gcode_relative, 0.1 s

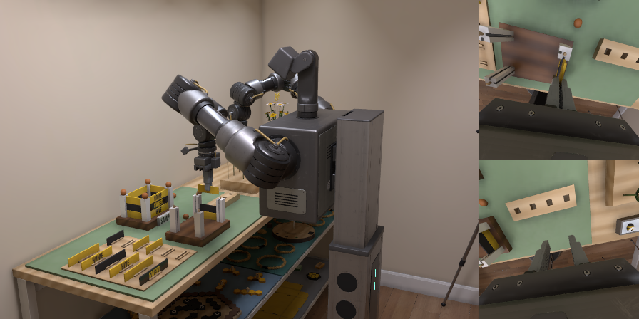R 455 -335 190, 0 0 -100, -1 -100 0, 37. L 453 -78 163, 0 0 -100, -1 -100 0, 3. Base. Camera -464 1445 727, 44 -86 -25, -89 -45 -2

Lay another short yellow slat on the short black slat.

T2 G91 G1 X0.1 Y-0.2 Z-2.6 A0.0 B0.0 C0.0 S0.0
